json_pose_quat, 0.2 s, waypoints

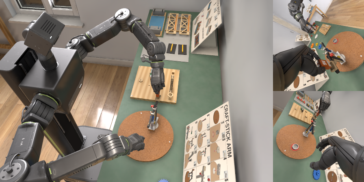R 478 -241 197, 0 0 -100, 56 83 0, 47, tips 13 10 104, 20 69 106, 5 69 105, -9 34 55, -18 33 50. L 538 70 210, 26 -6 -96, 5 100 -4, 12, tips 14 -22 104, 14 -55 105, 5 -38 52, -8 -36 47, -18 -35 43. Base. Camera 604 -599 1014, -16 62 -77, 98 20 -5
{"right": {"position": [0.478, -0.241, 0.197], "rotation": [0.002, 0.291, 0.957, 0.001], "gripper": 0.047, "thumb": [0.013, 0.010, 0.104], "index": [0.020, 0.069, 0.106], "middle": [0.005, 0.069, 0.105], "ring": [-0.009, 0.034, 0.055], "little": [-0.018, 0.033, 0.050]}, "left": {"position": [0.538, 0.070, 0.210], "rotation": [0.132, 0.020, 0.991, -0.025], "gripper": 0.012, "thumb": [0.014, -0.022, 0.104], "index": [0.014, -0.055, 0.105], "middle": [0.005, -0.038, 0.052], "ring": [-0.008, -0.036, 0.047], "little": [-0.018, -0.035, 0.043]}, "base": [0.000, 0.000, 0.000]}

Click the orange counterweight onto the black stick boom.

{"right": {"position": [0.479, -0.241, 0.197]}, "left": {"position": [0.538, 0.070, 0.205], "rotation": [0.144, 0.057, 0.988, -0.018], "gripper": 0.000, "thumb": [0.016, -0.043, 0.097], "index": [0.016, -0.034, 0.098], "little": [-0.018, -0.035, 0.042]}}
